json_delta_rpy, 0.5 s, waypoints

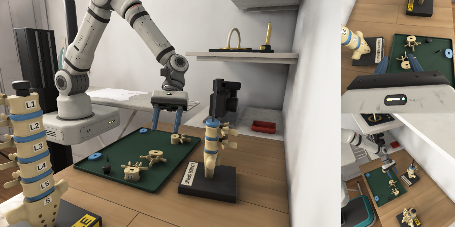R 595 -140 937, 14 -63 -76, -98 -22 0, 56. Camera 875 -694 1163, -41 87 -28, 90 43 1

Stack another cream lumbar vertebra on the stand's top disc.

{"arm": {"position": {"x": -32.9, "y": 0.8, "z": -52.6}, "rotation": {"roll": -0.7, "pitch": 0.0, "yaw": 0.4}}}
